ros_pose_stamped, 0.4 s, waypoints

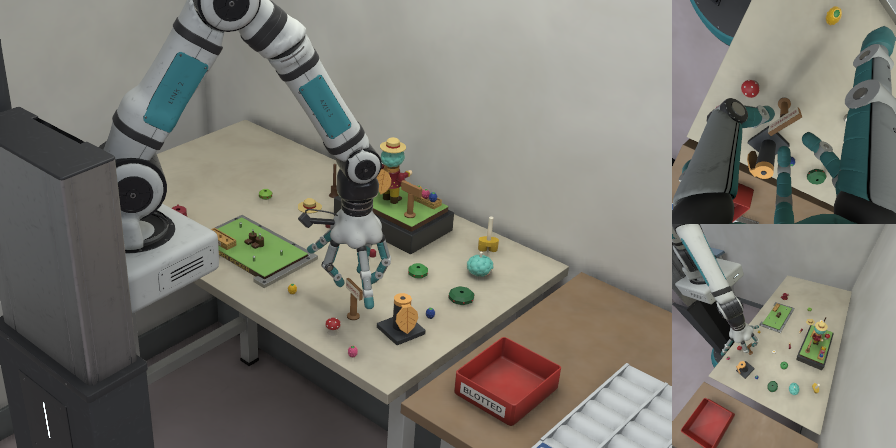R 420 -206 100, 0 0 -100, 95 -31 0, 48, tips 0 -32 147, 110 -36 132, 19 26 147, -19 26 147, -113 -36 129. Base. Camera -803 -1253 1176, 64 57 -51, 67 -74 2
pose: {position: {x: 0.4203, y: -0.2062, z: 0.0995}, orientation: {x: -0.808, y: -0.589, z: 0.002, w: 0.001}}
gripper: {position: 0.0479}
thumb: {thumb_x: 0.0000, thumb_y: -0.0319, thumb_z: 0.1466}
index: {index_x: 0.1099, index_y: -0.0359, index_z: 0.1319}
middle: {middle_x: 0.0191, middle_y: 0.0257, middle_z: 0.1466}
ring: {ring_x: -0.0186, ring_y: 0.0259, ring_z: 0.1466}
little: {little_x: -0.1125, little_y: -0.0361, little_z: 0.1292}
base: {forward: 0.0000, left: 0.0000, turn_left: 0.000}

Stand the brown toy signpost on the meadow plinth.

pose: {position: {x: 0.4204, y: -0.2050, z: 0.0660}, orientation: {x: -0.808, y: -0.590, z: -0.003, w: -0.002}}
gripper: {position: 0.0361}
thumb: {thumb_x: 0.0000, thumb_y: -0.0253, thumb_z: 0.1466}
index: {index_x: 0.1136, index_y: -0.0370, index_z: 0.1281}
middle: {middle_x: 0.0153, middle_y: 0.0205, middle_z: 0.1466}
ring: {ring_x: -0.0148, ring_y: 0.0208, ring_z: 0.1467}
little: {little_x: -0.1128, little_y: -0.0361, little_z: 0.1290}
base: {forward: 0.0000, left: 0.0001, turn_left: 0.000}
